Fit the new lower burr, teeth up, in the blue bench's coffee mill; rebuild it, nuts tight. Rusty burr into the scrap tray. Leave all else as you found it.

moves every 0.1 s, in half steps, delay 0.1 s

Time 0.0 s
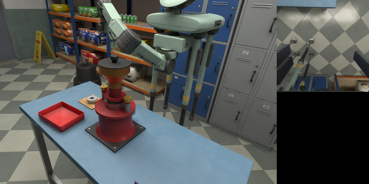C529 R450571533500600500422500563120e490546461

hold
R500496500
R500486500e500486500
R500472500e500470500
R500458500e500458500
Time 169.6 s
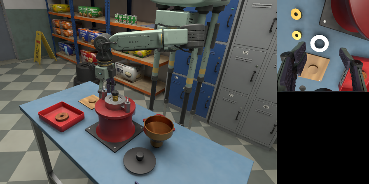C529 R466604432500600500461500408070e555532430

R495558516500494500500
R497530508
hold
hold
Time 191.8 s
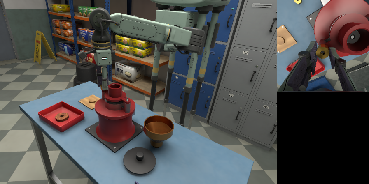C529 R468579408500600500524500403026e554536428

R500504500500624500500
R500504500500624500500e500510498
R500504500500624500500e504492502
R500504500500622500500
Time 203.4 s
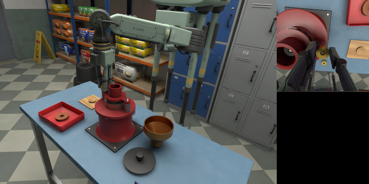C529 R468579408500600500416500555030e554535429

R500500500500376500500
R500500500500376500500e503470510
R500500500500376500500
R500498500500376500500
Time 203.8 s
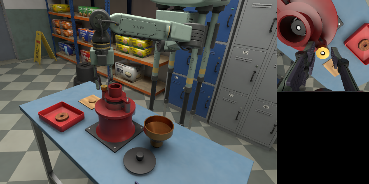C529 R468579408500600500404500473034e554530430

R500500500500378500500
R500500500500374500500e502482506
R500500500500376500500e502498500
R500500500500376500500
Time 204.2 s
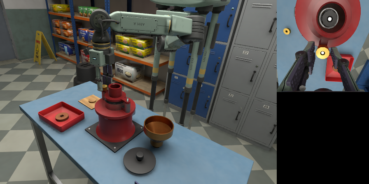C529 R468579408500600500461500408034e554525432

R500500500500374500500e502506498
R500500500498378500500
R500502500500378500500e502498502
R500500500500376500500e502506498
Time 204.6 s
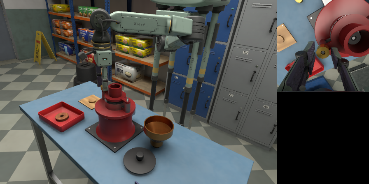C529 R468579408500600500547500412034e555525432

R500500500500378500500
R500500500500378500500e500500500
R500498500500376500500e500500500
R500500500500376500500
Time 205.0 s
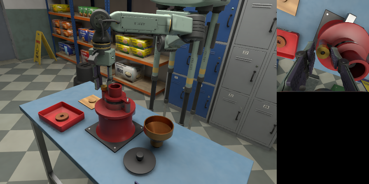C529 R468579408500600500598500482034e555525432

R500500500500378500500e502500500
R500500500500376500500
R500500500500394500466e500504498
R500500500500476500500
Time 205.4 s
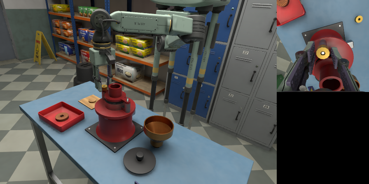C529 R468579408500600500576500565034e555524432

R500500502500566500500
R500500500500614500500
R500500500500624500500
R500502500500622500500
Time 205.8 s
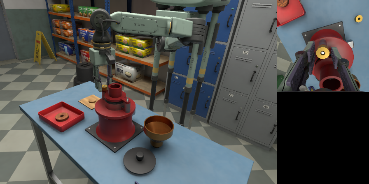C529 R468579408500600500589500546034e555528431

R500502500500622500500
R498500500500624500500e495530492
R498500500500626500500
R500500500500622500500
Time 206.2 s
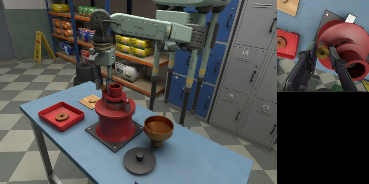C529 R468579408500600500591500459026e554534429

R500500500500624500500e500500500
R500500500500624500500e502492502
R500500500500622500500
R500500500500622500500
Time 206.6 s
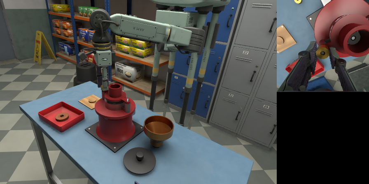C529 R468579408500600500536500407026e554535429

R500500500500624500500e504494502
R500500500500624500500
R500500500500622500500
R500500500500622500500e500510498
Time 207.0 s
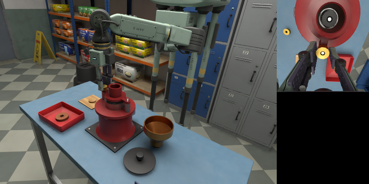C529 R468579407500600500441500420026e554535429

R500500500500622500500e500490502
R500500500500624500500
R500500500500622500500
R500500500500622500500e500500500
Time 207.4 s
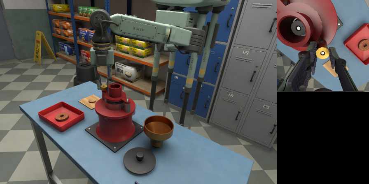C529 R468579408500600500400500496026e554536429

R500500500500614500500e504484504
R500500500500574500500
R500500500500530500500
hold
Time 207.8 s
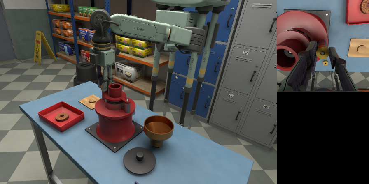C529 R468579408500600500424500564026e554535429

hold
R500500500500548500500
R500500500500586500500
R500500500500566500500
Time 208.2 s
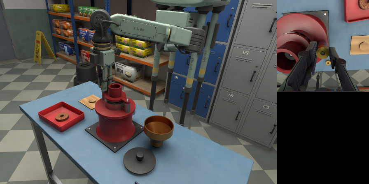C529 R468579408500600500428500569026e554536429

R500500500500530500500
hold
hold
R500500498500454500510
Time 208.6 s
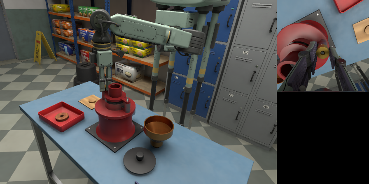C529 R468579408500600500458500591026e554537428

R500500498500406500508
R500500500500382500500
R500500502500380500500
R500500500500378500500
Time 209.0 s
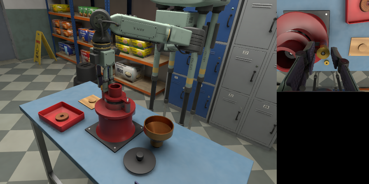C529 R468579407500600500424500565034e554535429

R500500500500378500500
R500500500500378500500e501468510
R500500500500392500466
R500498500500476500500
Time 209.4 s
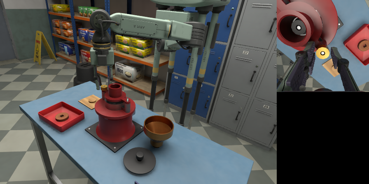C529 R468580408500600500404500472034e555529430

R500500500500566500500
R500500500500614500500
R500500500500624500500
R500500500500624500500
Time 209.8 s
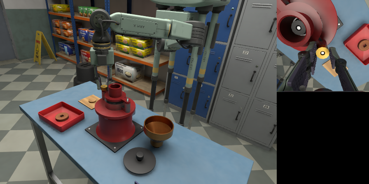C529 R468579408500600500400500495027e555531430

R500502500500616500500
R500502500500578500500
hold
R500502500500508500500
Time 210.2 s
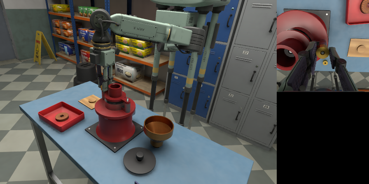C529 R468579408500600500423500564026e554535429

hold
hold
R500502500500548500500
R500502500500586500500
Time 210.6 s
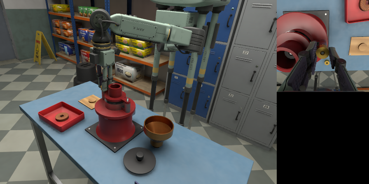C529 R468579408500600500425500566026e554535429

R500500500500570500500
R500500500
hold
hold
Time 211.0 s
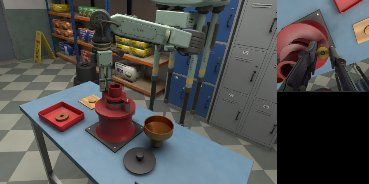C529 R468579408500600500458500591026e554537428

R500500500500504500510
R500500500500504500508
hold
hold
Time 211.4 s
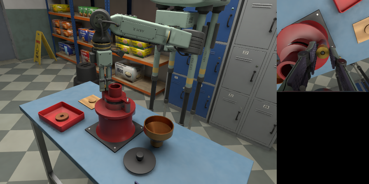C529 R468579408500600500459500591030e554537428

R500494500
R500482500
R500462500
R500442500
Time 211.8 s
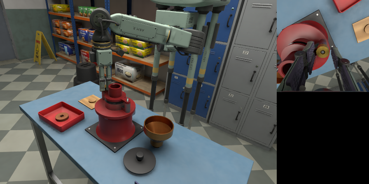C529 R468578408500600500459500591036e554537428

R500432502500482500503
R502428504500452500500
R509452513500432500500
R516490523500432500500
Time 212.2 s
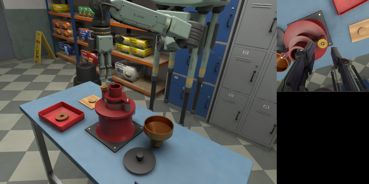C529 R468564408500600500445500584037e552529430

R523528536500426500500
R531554545500412500500e553492510
R534566551500400500500
R536570551502396500500
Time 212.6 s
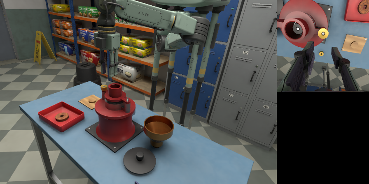C529 R473568415500600499409500542037e560526432

R534572551502394500500
R534576549502392500500e542516505
R530576547502394500500e536528501
R529580542502392500500e532520502
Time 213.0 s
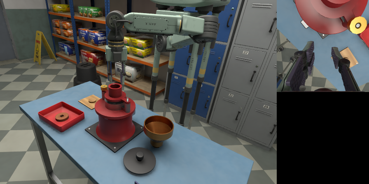C529 R480583426500600499405500468037e570526435

R525580538500392500500
R525580536500394500500
R523582536500394500500
R523582534502394500500
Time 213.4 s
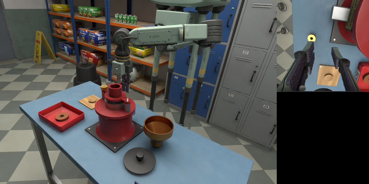C529 R485600434500600500455500411037e575528436

R520574530500406500500
R516556523500428500500
R509532515500456502500
R504516506500478502500
